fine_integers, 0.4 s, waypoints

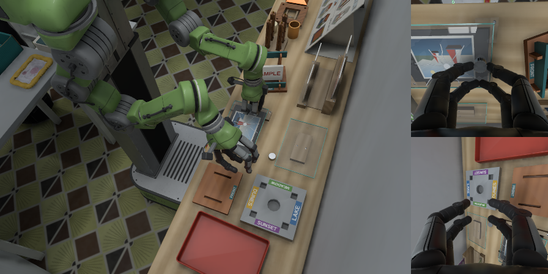R 469 -216 190, 56 -15 -82, -83 -4 -56, 32, tips 19 -24 147, 18 24 146, -18 24 147, -18 -24 146. L 410 68 51, 5 -1 -100, 4 100 0, 19, tips 18 18 147, 18 -17 146, -18 -6 143, -18 6 143. Base. Camera 595 -561 986, -28 42 -86, 92 39 -11
46937,-21591,19031,-19300,19401,-7494,3195,1858,-2354,14695,1842,2441,14641,-1842,2432,14699,-1842,-2377,14638,40974,6791,5143,684,30875,-84,1938,1781,1838,14661,1842,-1700,14604,-1842,-643,14274,-1842,641,14286,0,0,0

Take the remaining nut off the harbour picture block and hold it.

46922,-21625,19050,-19360,19439,-7465,3174,1857,-2353,14699,1842,2486,14658,-1842,2387,14651,-1842,-2306,14613,40064,8307,5152,-13958,27684,338,398,1798,948,14367,1842,-699,14304,-1842,-743,14274,-1842,741,14286,-11,-36,-2
